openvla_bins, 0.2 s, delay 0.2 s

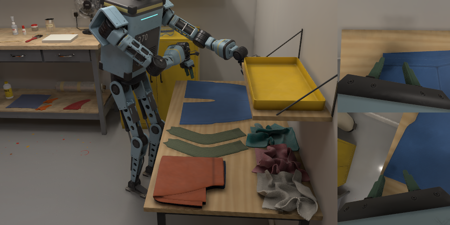R 143 -249 2418, 26 80 54, 48 38 -80, 50. L 545 -189 2268, 49 84 21, -37 42 -83, 50. Base. Camera 1717, -4 -89 -45

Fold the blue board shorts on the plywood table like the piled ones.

129 136 133 128 128 128 117 129 136 131 128 128 128 116 128 128 128
